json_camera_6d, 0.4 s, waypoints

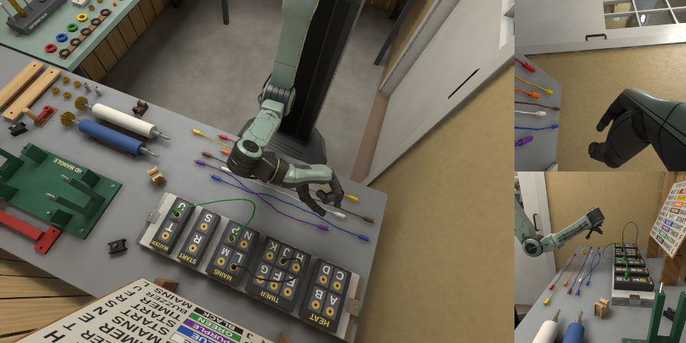R 188 92 699, 49 82 30, 87 -48 -9, 12, tips 20 35 149, 21 78 150, 8 53 89, -14 48 79. Base. Camera 852, 2 -41 -91
{"arm": {"position": [0.188, 0.092, 0.699], "rotation": [-0.072, -0.310, 0.948, 0.871, -0.483, -0.091], "gripper": 0.012, "thumb": [0.020, 0.035, 0.149], "index": [0.021, 0.078, 0.150], "middle": [0.008, 0.053, 0.089], "ring": [-0.014, 0.048, 0.079]}, "base": [0.000, 0.000, 0.000]}

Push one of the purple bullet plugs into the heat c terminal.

{"arm": {"position": [0.190, 0.143, 0.806], "rotation": [-0.349, -0.014, 0.937, 0.738, -0.620, 0.266], "gripper": 0.011, "thumb": [0.020, 0.035, 0.148], "index": [0.021, 0.078, 0.150], "middle": [0.008, 0.053, 0.088], "ring": [-0.014, 0.048, 0.080]}, "base": [0.000, 0.000, 0.000]}
